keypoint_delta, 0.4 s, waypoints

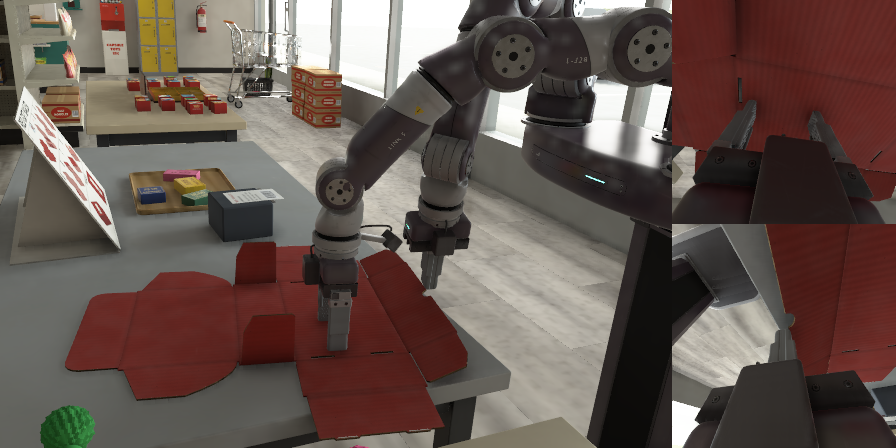R 174 428 917, 0 98 20, -98 4 -17, 0. L 13 457 797, -1 100 0, -18 0 98, 76. Base. Camera 472, 1 34 94, 100 -4 0

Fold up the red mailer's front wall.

R468469511498504476498503476 L505511500497500505498501496 B500500500
